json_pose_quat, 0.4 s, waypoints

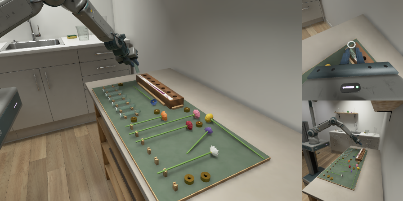R 712 415 954, 56 50 -66, 81 -49 32, 19. Base. Camera 440 -679 1273, 28 85 -44, 95 -33 -2
{"arm": {"position": [0.712, 0.415, 0.954], "rotation": [0.058, -0.761, -0.503, -0.406], "gripper": 0.019}, "base": [0.000, 0.000, 0.000]}

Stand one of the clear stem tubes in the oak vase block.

{"arm": {"position": [0.763, 0.419, 0.944], "rotation": [0.141, -0.837, -0.294, -0.440], "gripper": 0.013}}
